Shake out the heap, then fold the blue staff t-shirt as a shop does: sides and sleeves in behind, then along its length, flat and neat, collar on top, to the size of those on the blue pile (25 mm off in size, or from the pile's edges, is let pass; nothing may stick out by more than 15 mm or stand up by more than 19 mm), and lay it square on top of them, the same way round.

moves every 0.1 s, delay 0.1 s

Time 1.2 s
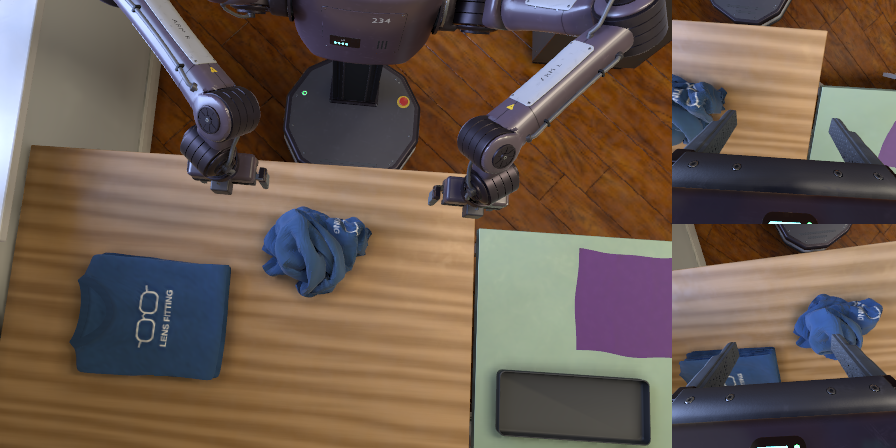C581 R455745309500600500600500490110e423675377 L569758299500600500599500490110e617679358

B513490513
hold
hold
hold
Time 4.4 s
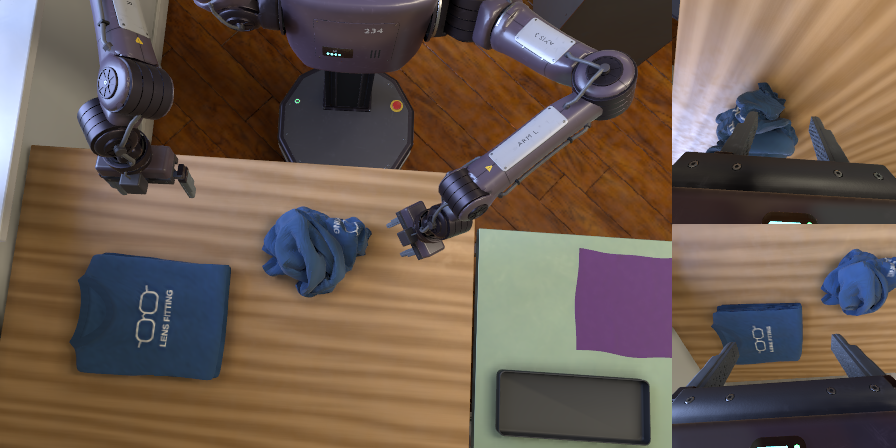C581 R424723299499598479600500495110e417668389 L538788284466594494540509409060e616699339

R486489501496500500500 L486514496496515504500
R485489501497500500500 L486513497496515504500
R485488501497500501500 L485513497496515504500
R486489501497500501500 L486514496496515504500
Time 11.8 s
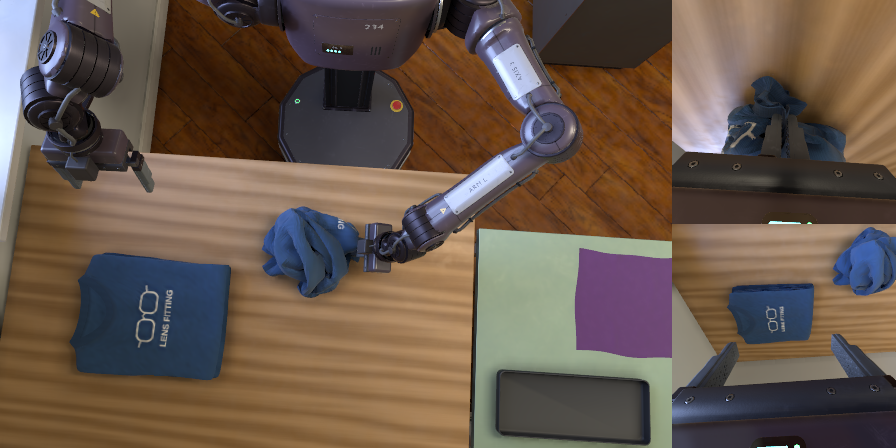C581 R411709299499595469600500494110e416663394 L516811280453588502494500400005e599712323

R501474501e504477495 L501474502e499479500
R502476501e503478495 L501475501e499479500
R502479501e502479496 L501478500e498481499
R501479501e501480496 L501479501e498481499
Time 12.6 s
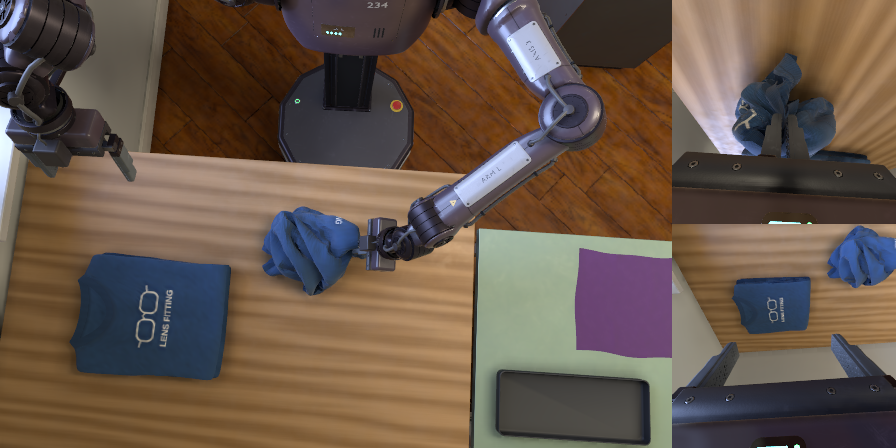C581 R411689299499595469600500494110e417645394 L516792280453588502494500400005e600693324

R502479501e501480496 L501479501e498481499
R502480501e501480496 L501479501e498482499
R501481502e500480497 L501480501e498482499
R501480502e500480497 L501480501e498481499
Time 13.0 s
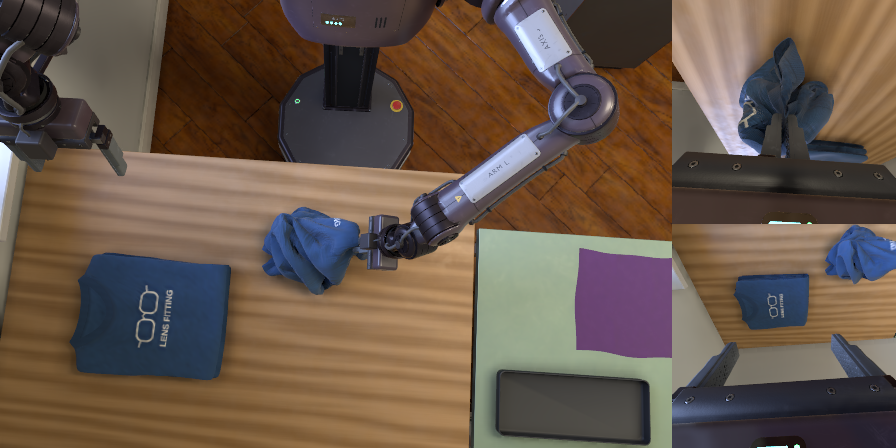C581 R411681299499595469600500494110e417635394 L516784280453588502494500400005e600684324

R501478502e501480496 L501479501e498481499
R501480501e501480496 L501480502e498482499
R501481501e500480496 L501480502e498482499
R502478502e501479496 L501478501e498481499
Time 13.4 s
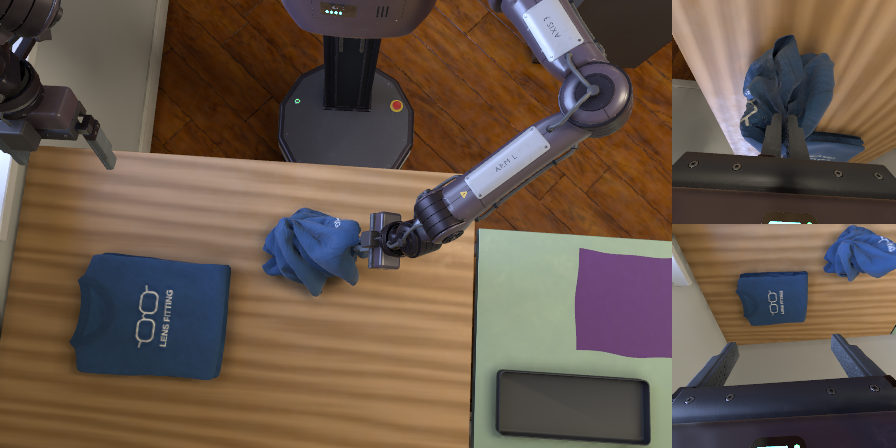C581 R411671299499595469600500494110e417627394 L516774280453588502494500400005e600675324

R502477502e502479496 L501478501e498480499
R501480502e501480496 L501480501e497482499
R501480502e500481496 L501480501e498482499
R501480501e500480496 L501480501e498482499
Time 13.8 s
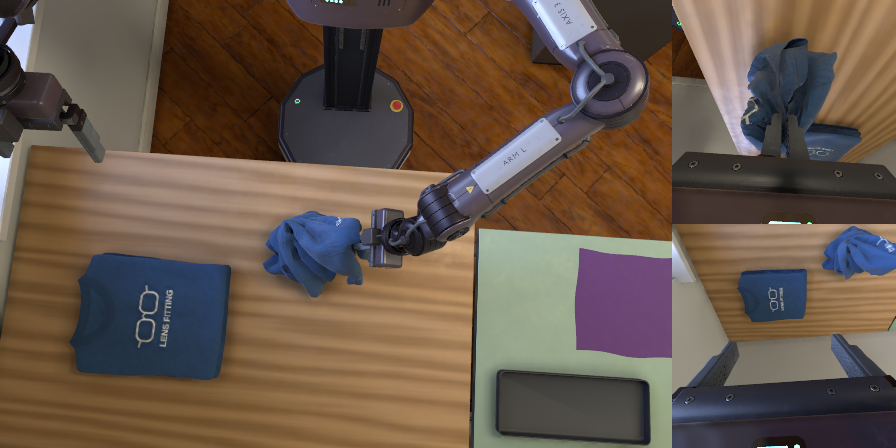C581 R411662299499595469600500494110e417618394 L516765280453588502494500400005e600666324

R501480501e500480496 L501479501e498481499
R501482502e499481496 L501481501e497482498
R502486502e497483497 L501485501e496485498
R502490501e498488497 L501491502e497491498
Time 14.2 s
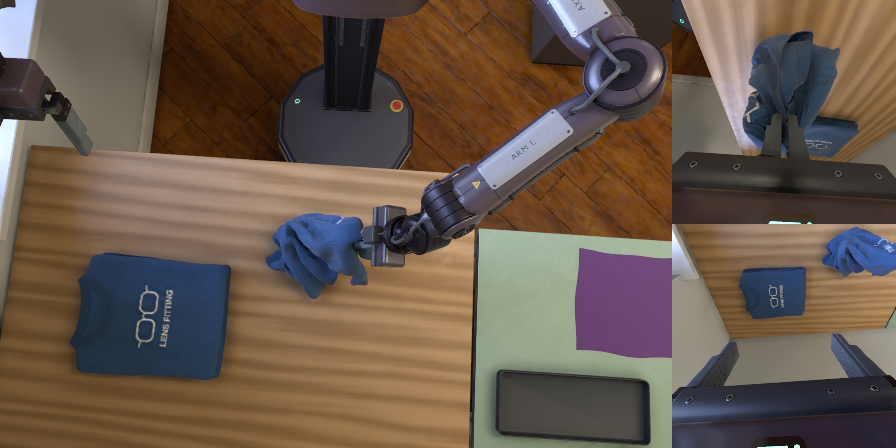C581 R411654299499595469600500494110e417609394 L516756280453588502494500400005e600657323

R501494501 L501496502
hold
hold
hold
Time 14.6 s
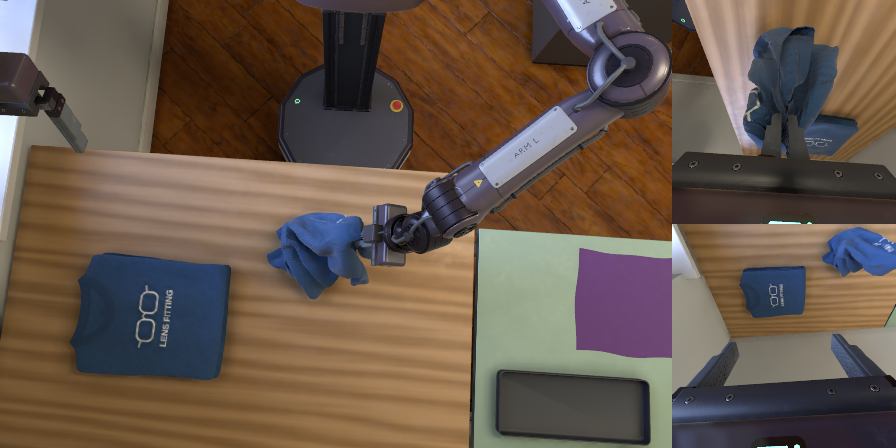C581 R411651299499595469600500494110e416606394 L516754280453588502494500400005e599655323

hold
hold
L501498501
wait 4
R502499502
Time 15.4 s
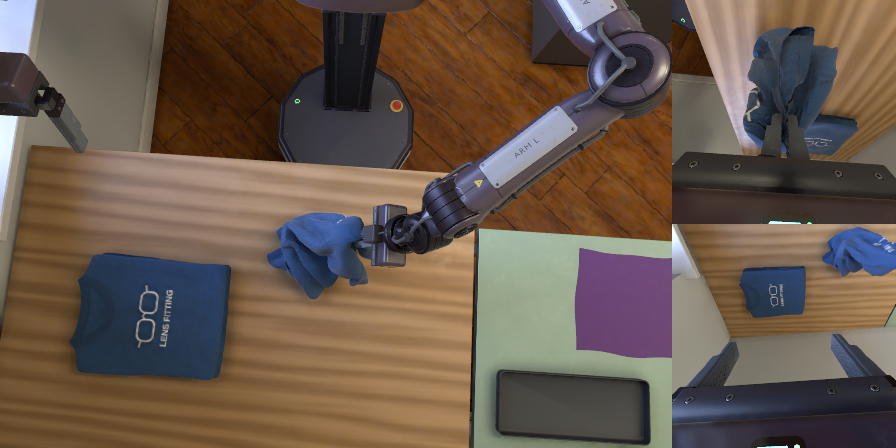C581 R411651299499595469600500494110e416606394 L516754280453588502494500400005e599655323

hold
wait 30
R502503504500500497500 L500489502500500502500
R504508507500500494500e493505504 L499478502500500503500
R505512510500499490500e489508508 L498467502500500505500
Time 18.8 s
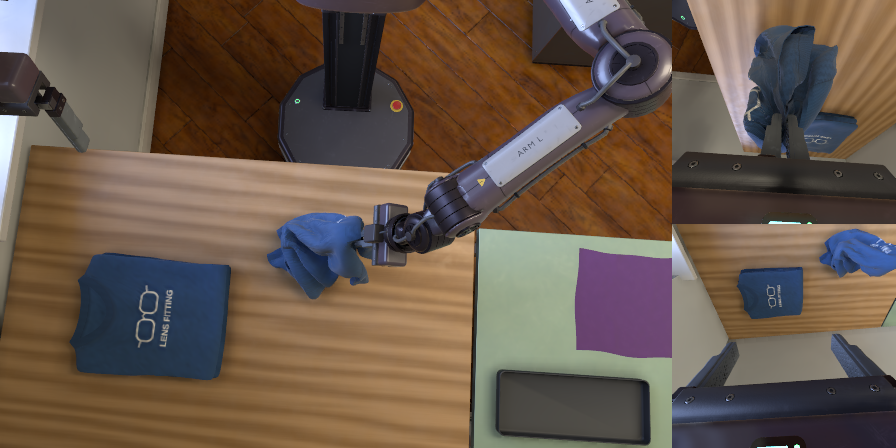C581 R411653300502595469600496494110e415606395 L516751280452587502494500400005e600654324

R506515513500499487500e483513509 L497458503501500506500
R506517514500499486500e481516510 L497455502501500507500
R507517513500499486500e482517510 L496454502501501507500
R507516512500499486500e481520509 L496455502501501507500
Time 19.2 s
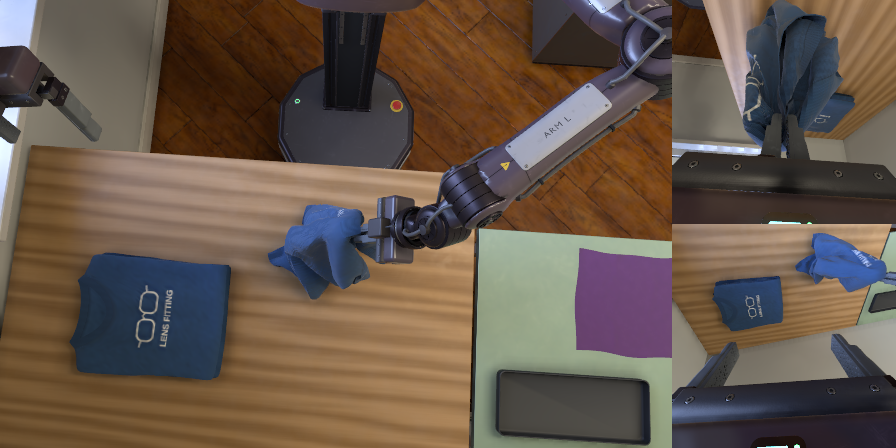C581 R414660305521593470597477496110e408612401 L514733281444583503495500400005e606649328

R507516512500499486500e482521509 L497455502500500507500
R507516512500499486500e484520509 L497455502500500507500
R507516513500499486500e484523508 L497455503501500507500
R507516513500499486500 L497455503501500507500
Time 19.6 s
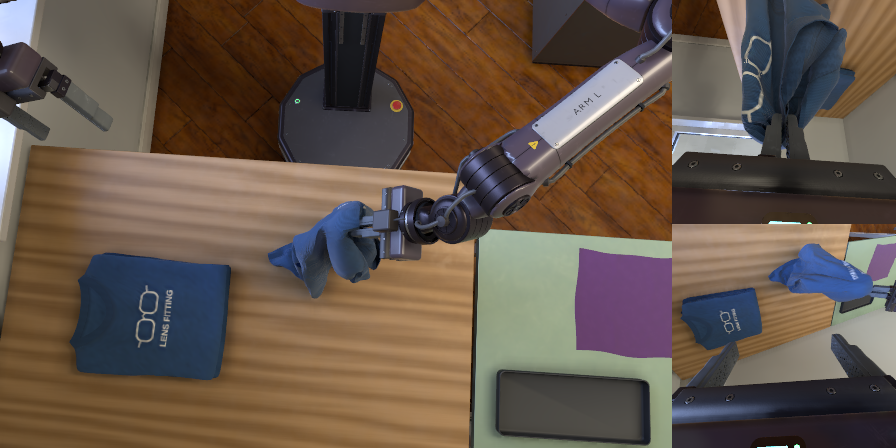C581 R416667309541586470590456497110e400622406 L512713281436577503494500400005e611644332

R507516513501499486500 L497454502500500507500
R506515513501499486500e486527506 L497455502500500507500
R506515513500499486500e489525509 L497455502501501508500
R507515513500499487500e490527509 L497455502501501508500
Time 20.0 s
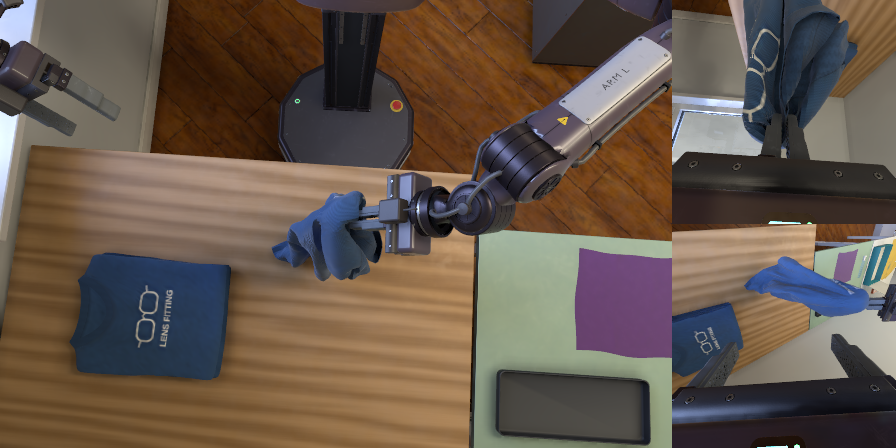C581 R418675314559575471578437498110e393635410 L510693281428570504494500400005e615641336

R507515513500499487500e491528507 L498454502500500507500e501492505
R506515513500499486500 L498455502500500507500e501492505
R506515514501499486500 L497454502501500507500
R507516513501499486500 L497455503501500507500
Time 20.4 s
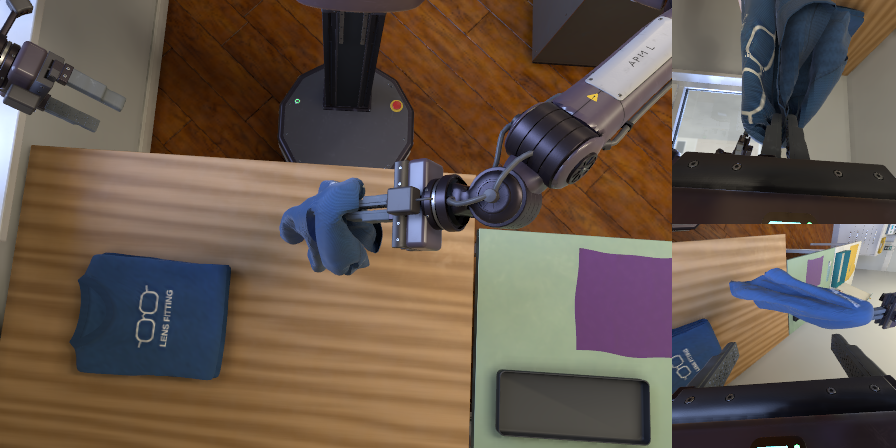C581 R421682319575560472563422499110e389647415 L508673282421561505494500400005e616638339

R507516513500499486500 L498455503500500507500
R506515513500499486500 L498455502500500508500
R505514513500499486500 L498454502501500508500
R505515513501499487500 L497455503501500507500
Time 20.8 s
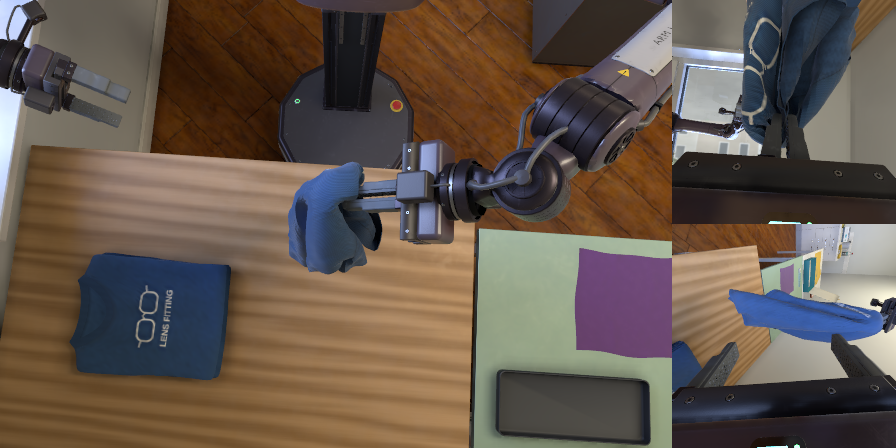C581 R423688324585545474547412500110e389654421 L507656282416554505494500400005e616636340

R505515513501499487500 L497454502500500507500e494492500
R505514513500500486500 L498454502500500507500e494491500
R505514513500500486500 L498455503500500507500e493493498
R505514513500499486500 L498455503500500508500e491494497
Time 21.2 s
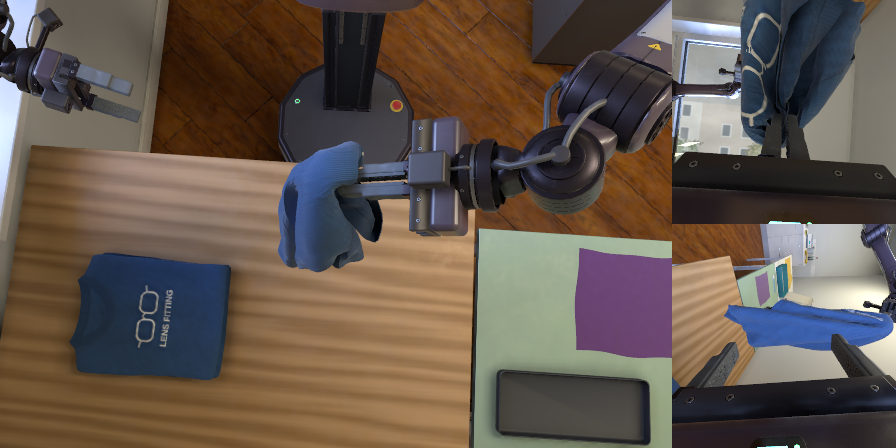C581 R424695330594523475524403499110e390659425 L505633283410544505494500400005e614633341

R504514512500499487500 L498456502501500507500
R504511509500499489500 L499463502501500506500
R503508507500499492500 L500474502500500505500
R502504505 L501487501
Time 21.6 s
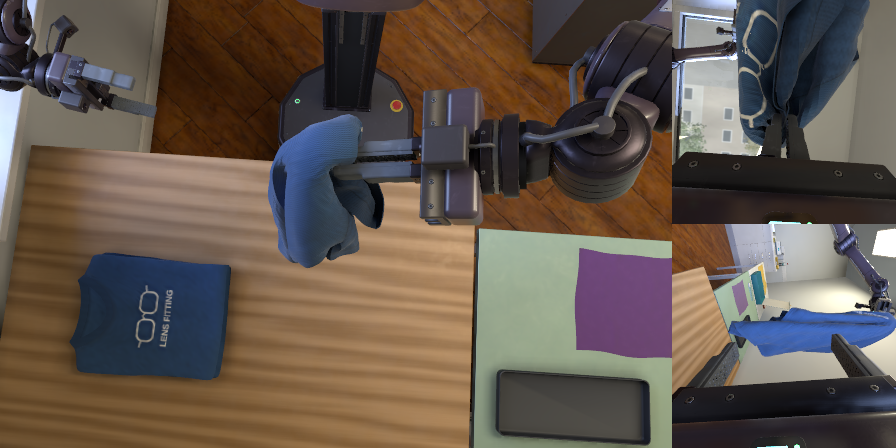C581 R426701334597505477505400500110e390664427 L503616283407536506494501400005e611630340

hold
hold
hold
hold
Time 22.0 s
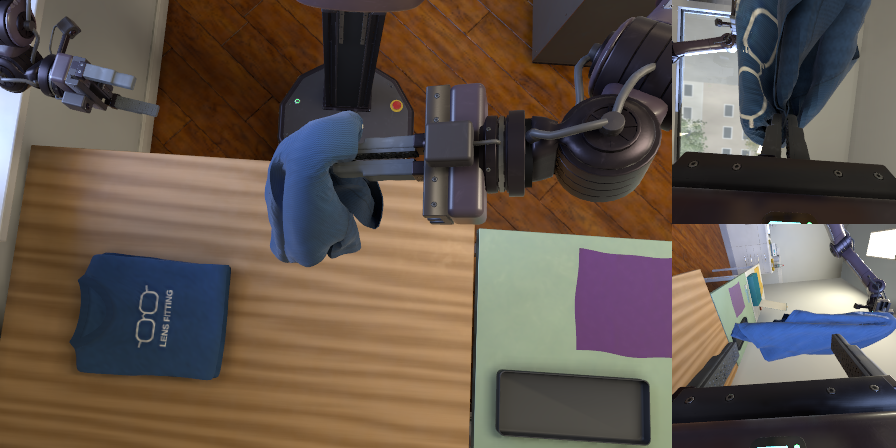C581 R426702334597504477504400500110e390665427 L503614283406534506494500400005e610630340

R501499501 L501499502
hold
L502499503
hold
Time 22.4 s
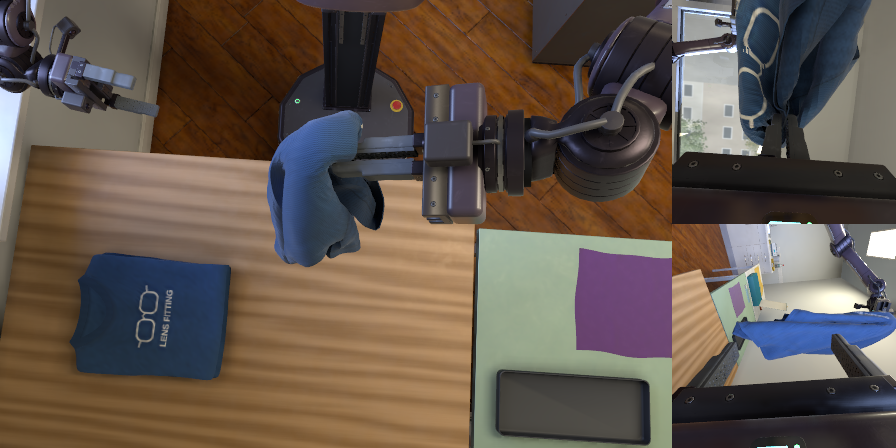C581 R426702334597504477504400499110e390665427 L503614283406534506494500400005e610630340

hold
hold
hold
hold
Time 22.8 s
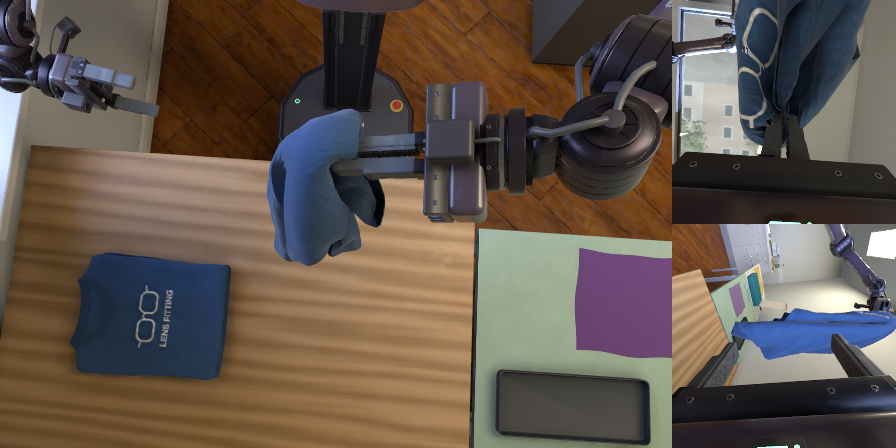C581 R426702334597504477504400499110e390665427 L503614283406534506494500400005e611630340

hold
hold
hold
hold
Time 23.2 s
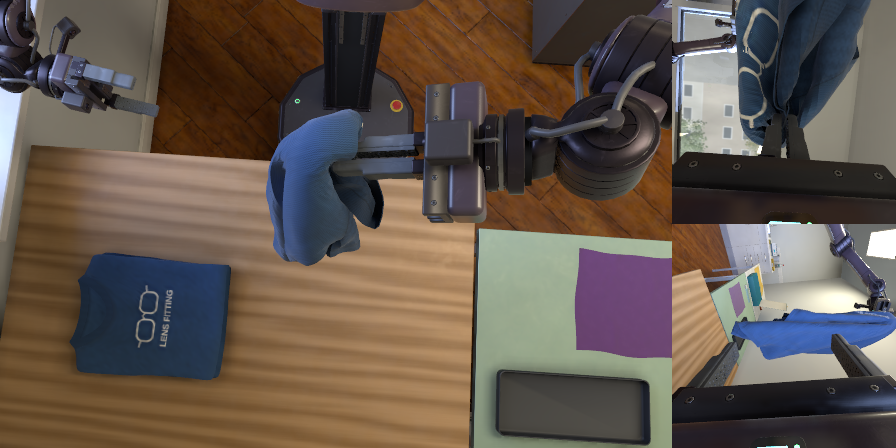C581 R426702334597504477504400499110e390665427 L503614283406534506494500400005e611630340

hold
hold
hold
R501501501 L502501502498502499500
R502503502 L503504503495504497500
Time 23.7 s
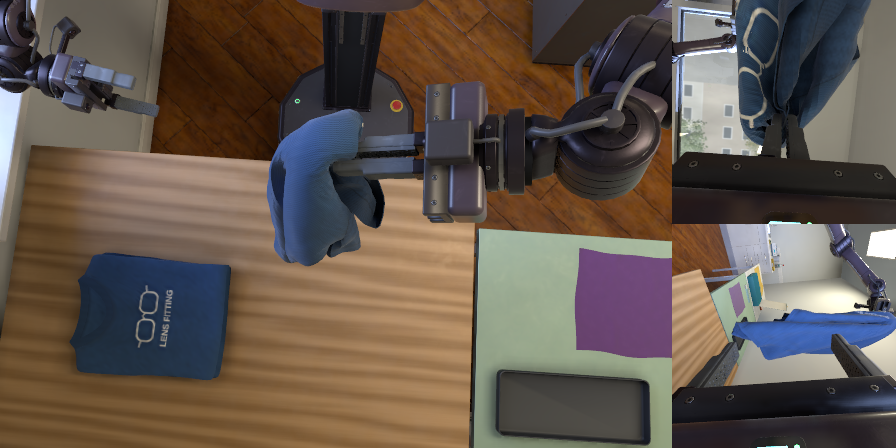C581 R426702334597504477504400499110e390665427 L503614283406534506494500400005e611630340

R502506502 L503506503492506495500
R502507502 L504508503489507493500
R502508502 L504509504488508492500
R503508502 L504509504489508492500
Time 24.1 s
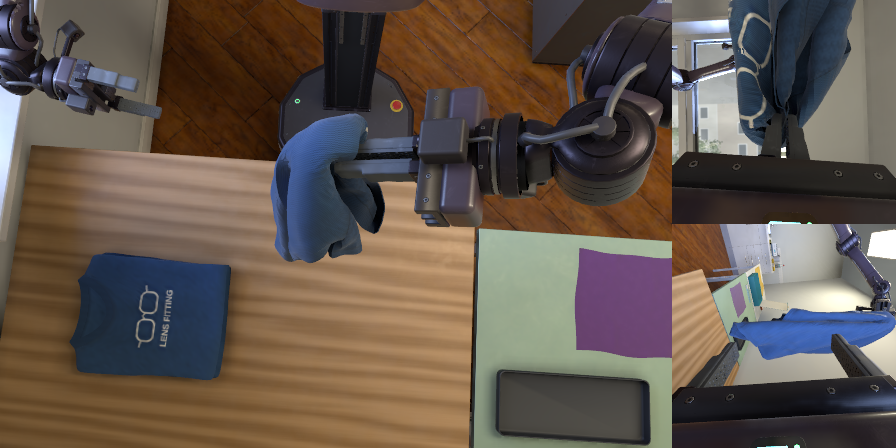C581 R426705334597504477504400500110e390665426 L504618284411544509483487402005e608626341

R503508501 L504509504489508492500
R503508501 L505509503489508492500
R503507502 L505509503489508492500
R503507502 L505508502489508492500
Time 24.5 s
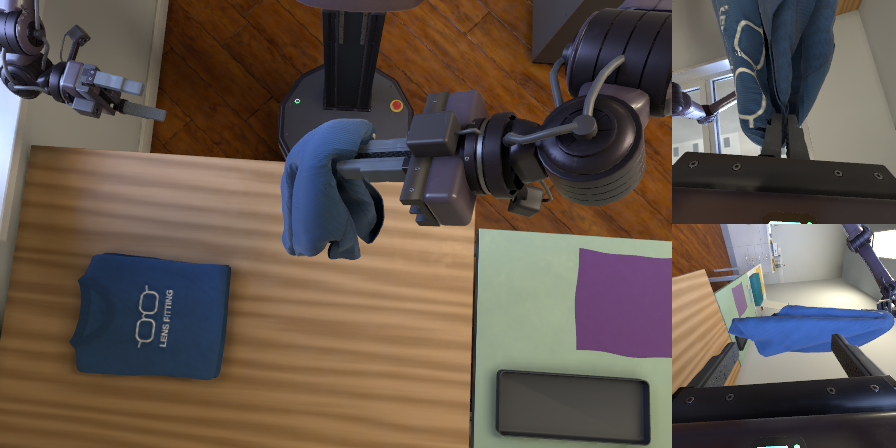C581 R427709335597504477504400500110e389666425 L505622285419557512469474409005e603618344

R503507502 L505507502488508492500
R502507502 L504507503488508492500
R502507502 L505508503489508492500
R502507502 L505507502489508493500
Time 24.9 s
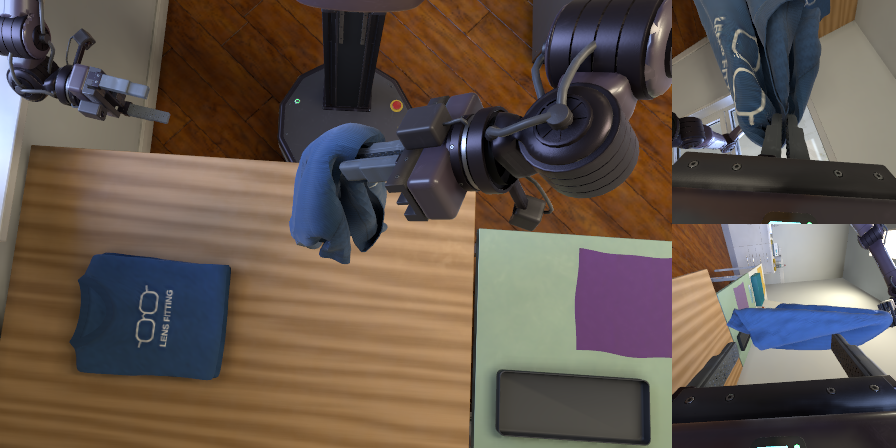C581 R427712335597504477504400500110e389666424 L507626285428569510454464419005e598612349

R503506501 L505506502489509493500
R503506501 L505506502489509492500
R502506502 L505506502489508492500
R502506502 L504505502489508492500
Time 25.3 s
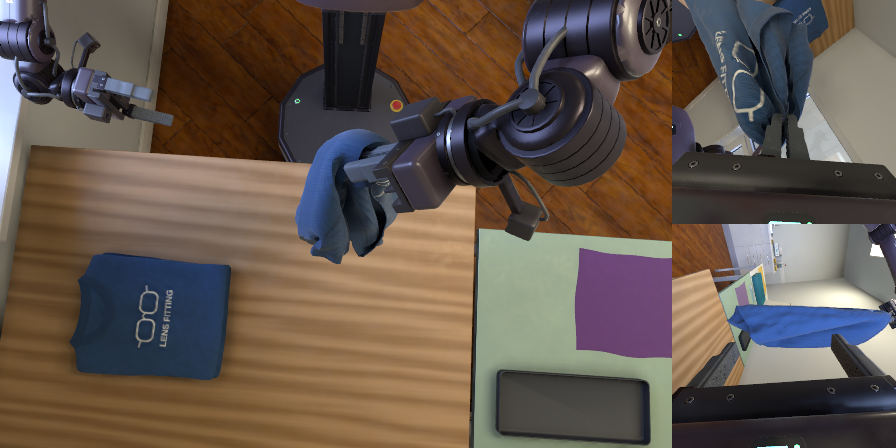C581 R428716335597504477504400500110e388666423 L508629285438578507439458433005e593606353

R503506502 L504505503490510493500
R503506502 L504504503492512493500
R502505501 L505504502493512493500
R502505501 L505504502493512493500
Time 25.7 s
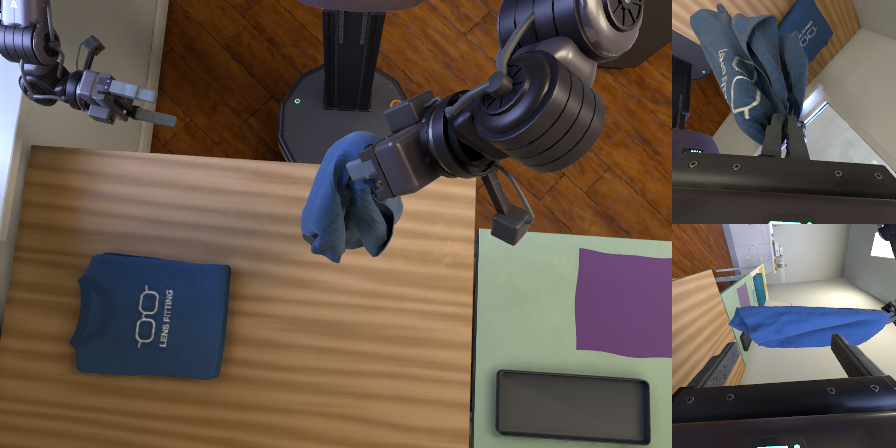C581 R428719335597504477504400499110e388667421 L509632286449586504424457450005e587602357

R503506502 L505504502493512493500
R502506502 L505504503493512493500
R502505502 L505504503493513493500
R503505502 L504503502493513493500
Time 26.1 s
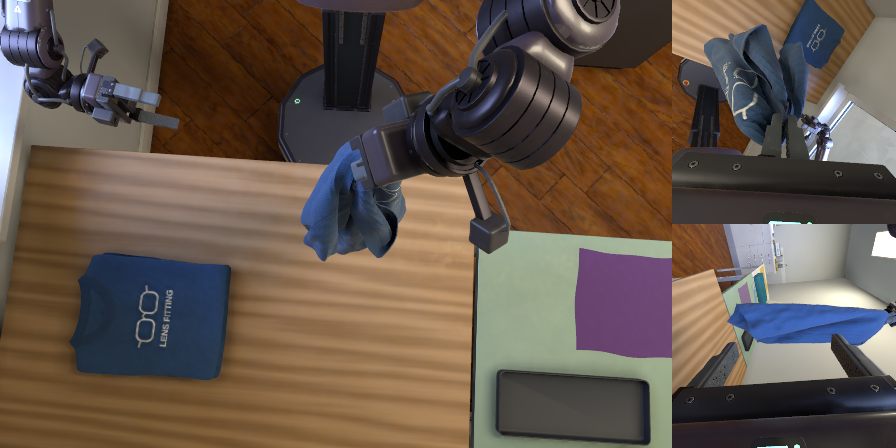C581 R429722335597504477504400500110e387667420 L511634286459591504412462470005e581600360

R502505502 L504503502493512493500
R502505502 L505504502493512493500
R503505502 L505503502493512493500
R503505501 L505502502493512493500
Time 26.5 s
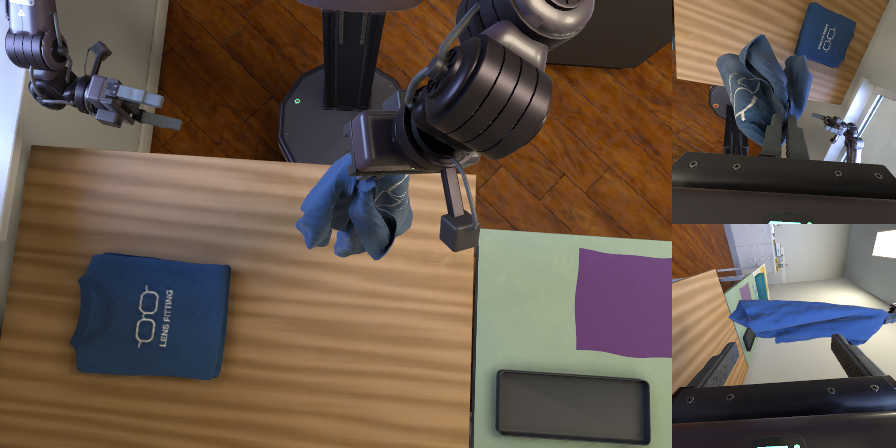C581 R429724336597504477504400499110e387668419 L512636286470595500405470492005e575598363

R502505501 L505502502493512493500
R502505502 L504503502493512493500
R502504502 L504503501492512492500
R502504502 L504502501492513492500e478500503
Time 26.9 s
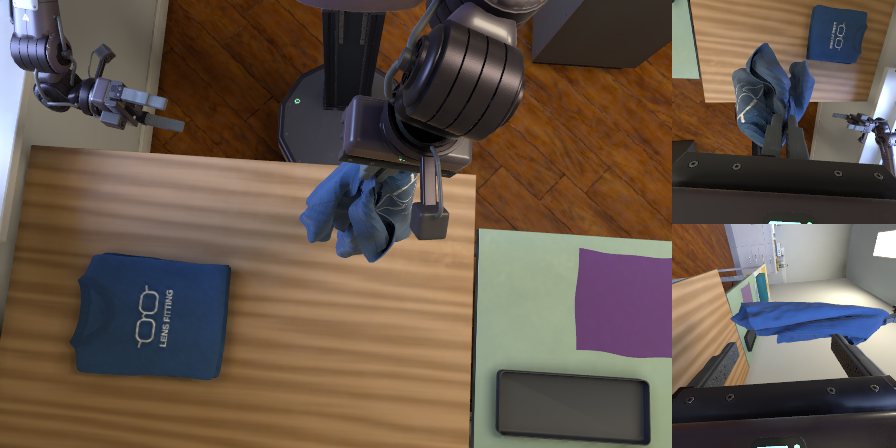C581 R430727336597504477504400500110e387668418 L513637286479598495403479510005e569596367

R502504502 L504501502493513493500e480501502
R502505502 L504501501493513493500e484501504
R503504502 L505501500493513492500e486501506
R503503501500500500500 L505501501493512492500e489500507
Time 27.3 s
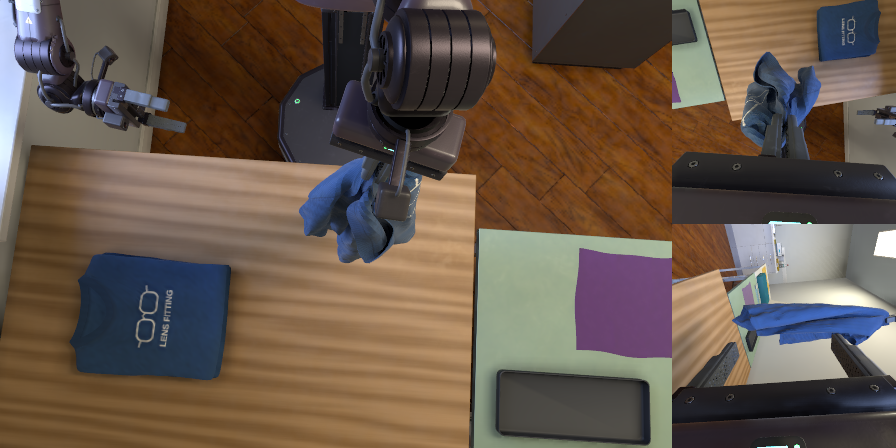C581 R430729336597504477504400499110e386669417 L514638286489599487405493531005e562596370

R502504502 L504500501493512493500e492499507
R502504502 L503500502493512493500e494499507
R502503502 L503500501494510494500
L503499501496507496500
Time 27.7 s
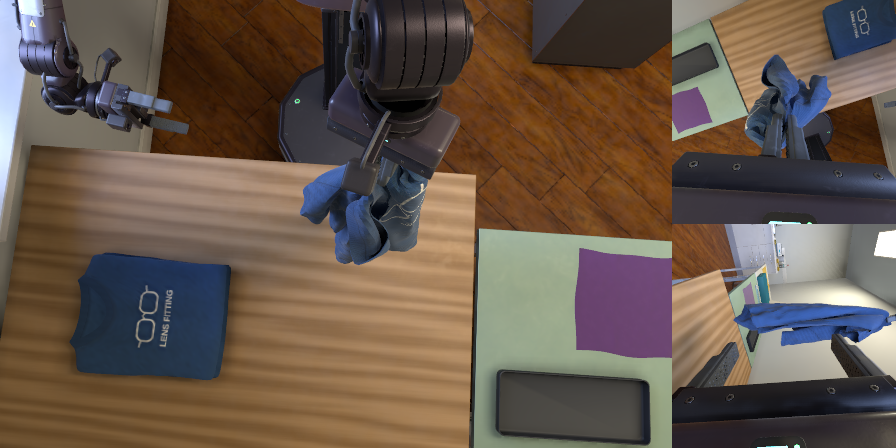C581 R431731336597503477503400499110e386669416 L515639286497597477414509550004e559595374

R501500501 L503499501498504498500
hold
hold
hold
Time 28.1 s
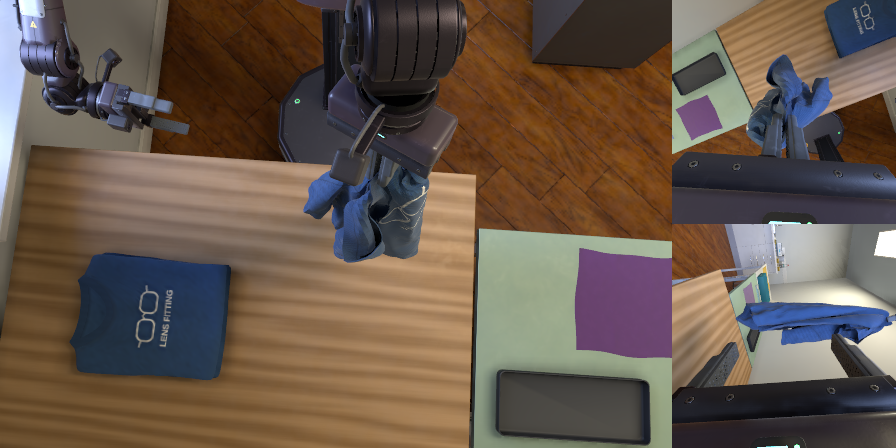C581 R431732336597504477503400499110e386669415 L516639285499597475417513554004e559595376

L501499502
hold
hold
hold
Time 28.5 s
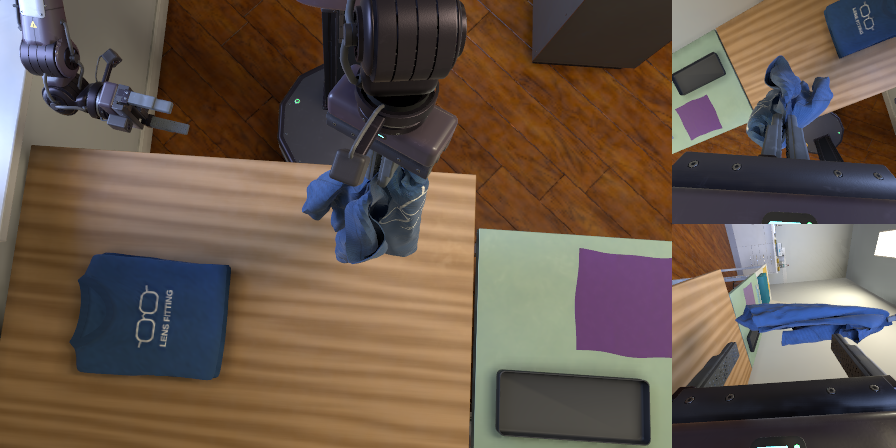C581 R431732336597504477503400499110e386669415 L515639285499597475417513554004e559595376

hold
hold
hold
hold
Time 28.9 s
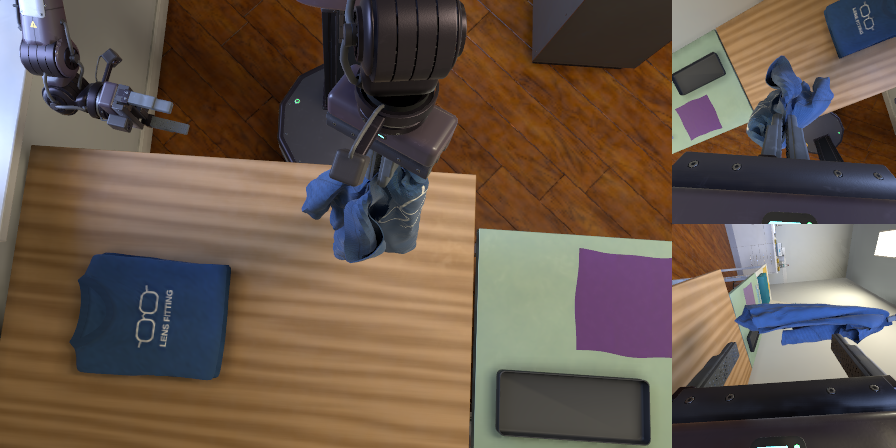C581 R431732336597504477504400499110e386669415 L515639285499597475417513554004e559595375

hold
hold
hold
hold
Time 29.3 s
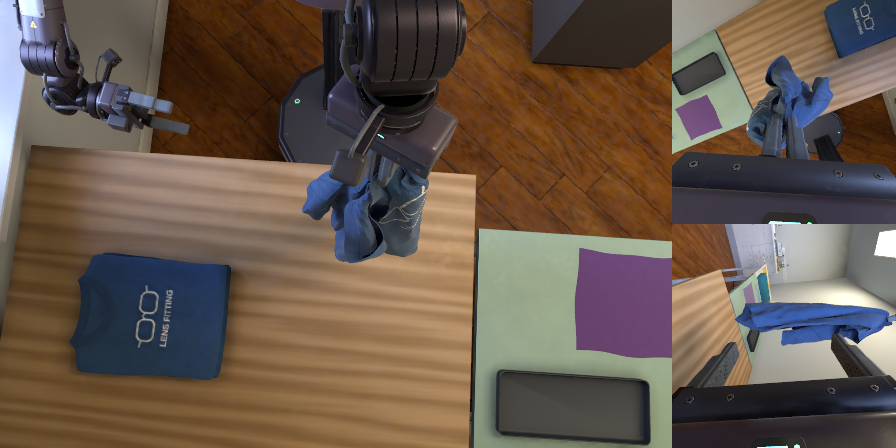C581 R431732336597504477504400499110e386669415 L515639285499597475417513554004e559595375

hold
hold
hold
hold
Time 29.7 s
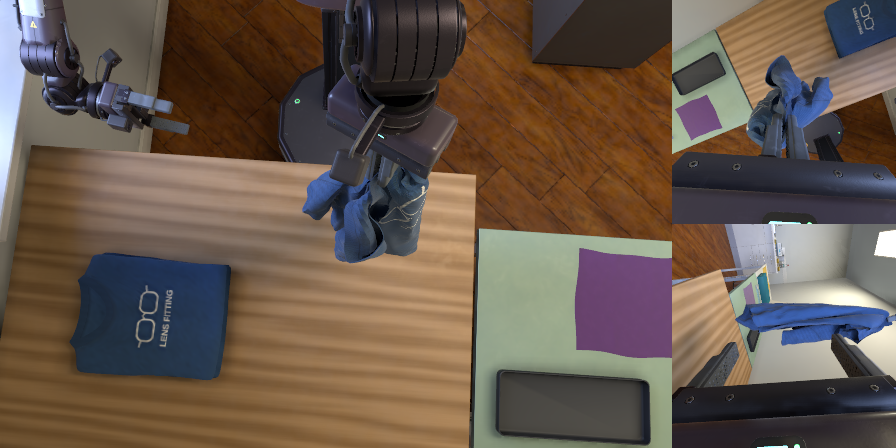C581 R431732336597504477504400499110e386669415 L515639285499597475417513554004e559595375

hold
hold
hold
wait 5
R504500499497500501460
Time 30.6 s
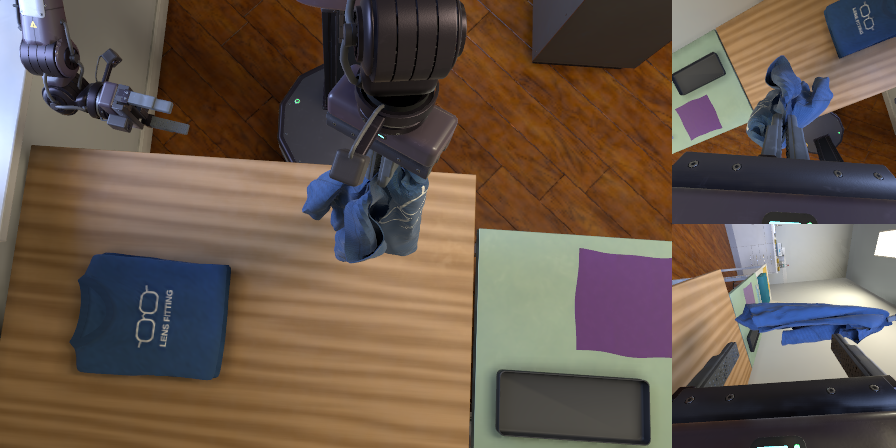C581 R431732336597504477504400499110e386669415 L515639285499597475417513554004e559595375

R507502495493500501460
R510504491489500502460
R512506489486499502500
R513507488485499502500
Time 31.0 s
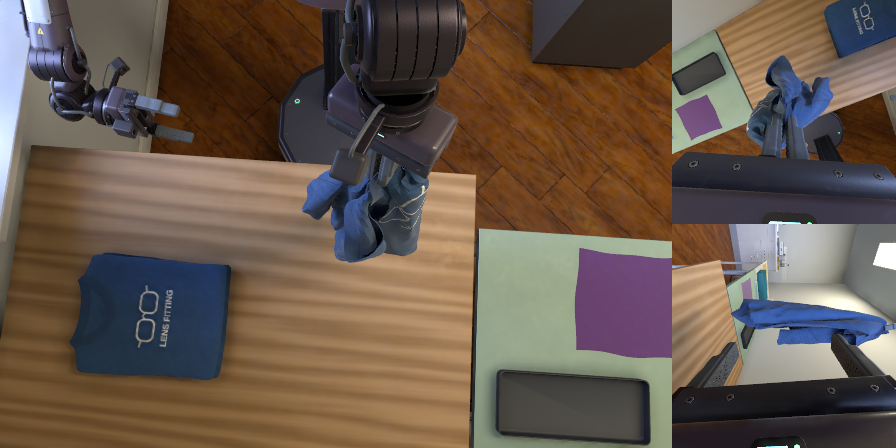C581 R434734333597502477505401512104e386671413 L515639285499597475417513554004e559595375

R513507487485500503460
R511505489487500503473e497497470
R509503493490500502500e498497466
R509502496491500501500e500501469
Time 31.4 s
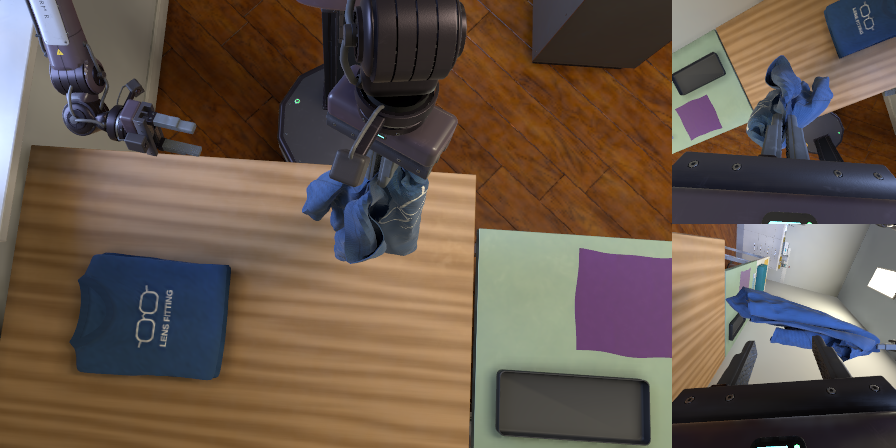C581 R438737327597501478508405531066e384672402 L515639285499597475417513554004e559595376

R510501494488500502500e502504471
R513502491486500502500e503508475
R514503489485500502500e503511481
R515505489485499502500e504513482
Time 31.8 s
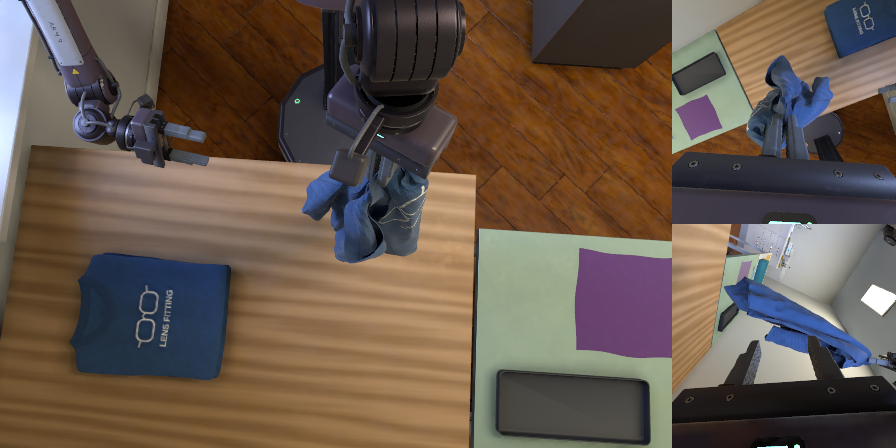C581 R442739323598500478511414549055e385673390 L515639285499597475417513554004e559595376

R515505488484499503500e505513484
R514506488484500503500e504511485
R513506488485500503500e505512486
R513506489485499503500e506513485
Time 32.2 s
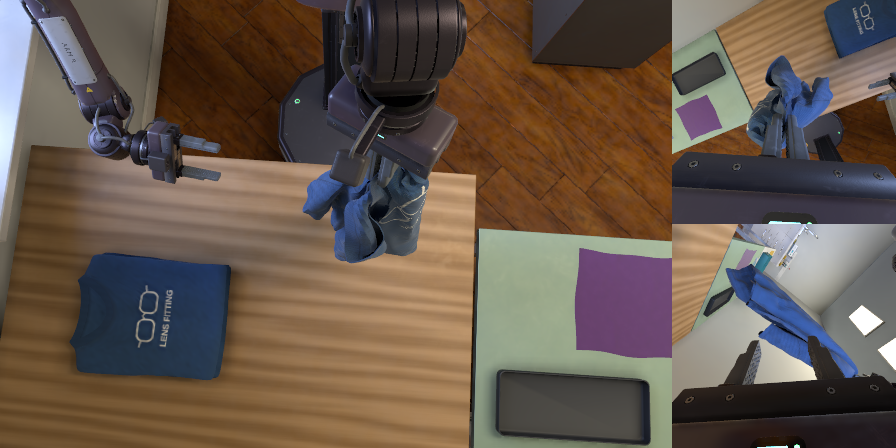C581 R448743317598498479513428569055e386678383 L515639285499597475417513554004e559595376

R513506488485499503500
R514506488485500502500
R514507488485500502500
R514506488484500503500
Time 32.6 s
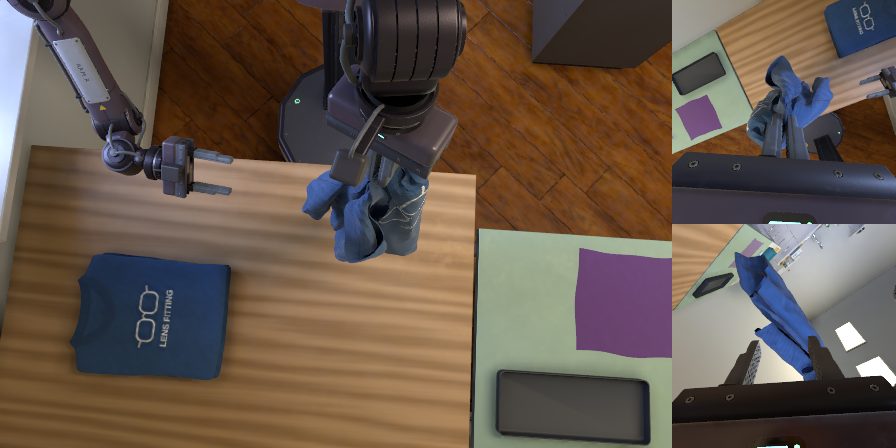C581 R453746312598497481514444582055e389683376 L515639285499597475417513554004e559595376

R514506488484499503500
R513506488485499503500
R513506489485500503500
R513507489485500503500
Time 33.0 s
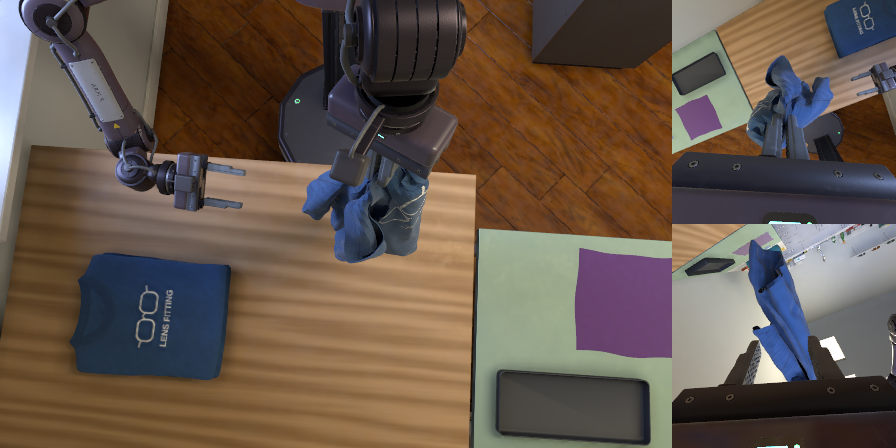C581 R459749305599496483515469594055e393688369 L515639285499597475417513554004e559595376

R514507488485499503500
R514506488485499502500
R512505490487500502500
R509504493490500502500
